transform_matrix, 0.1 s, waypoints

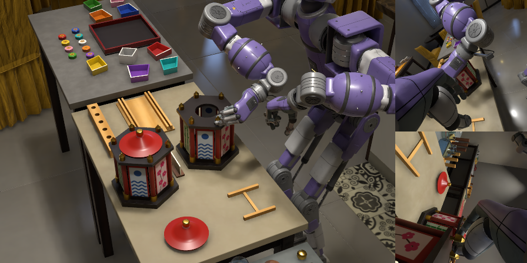R 462 107 161, 75 -48 -45, 55 83 3, 5, tips 16 31 124, 16 59 126, 6 44 69, -10 41 61. L 347 293 223, 0 0 -100, -34 94 0, 31, tips 15 -24 125, 24 -70 125, 6 -70 126, -10 -41 66. Base. Camera 1097 1449 1270, -30 -73 -61, -92 40 -2
right matrix: -0.354 0.554 0.753 0.462 0.272 0.832 -0.484 0.107 -0.895 0.033 -0.446 0.161; gripper: 0.005; thumb: 0.016 0.031 0.124; index: 0.016 0.059 0.126; middle: 0.006 0.044 0.069; ring: -0.010 0.041 0.061
left matrix: -0.940 -0.342 0.003 0.347 -0.342 0.940 0.000 0.293 -0.003 -0.002 -1.000 0.223; gripper: 0.031; thumb: 0.015 -0.024 0.125; index: 0.024 -0.070 0.125; middle: 0.006 -0.070 0.126; ring: -0.010 -0.041 0.066
base: 0.000 0.000 0.000

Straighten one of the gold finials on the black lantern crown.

right matrix: -0.354 0.554 0.753 0.462 0.272 0.832 -0.484 0.106 -0.895 0.034 -0.445 0.155; gripper: 0.000; thumb: 0.016 0.035 0.123; index: 0.017 0.055 0.124
left matrix: -0.938 -0.347 0.005 0.347 -0.347 0.938 0.001 0.293 -0.005 -0.001 -1.000 0.222; thumb: 0.015 -0.023 0.125; index: 0.024 -0.069 0.125
base: 0.001 0.000 0.000
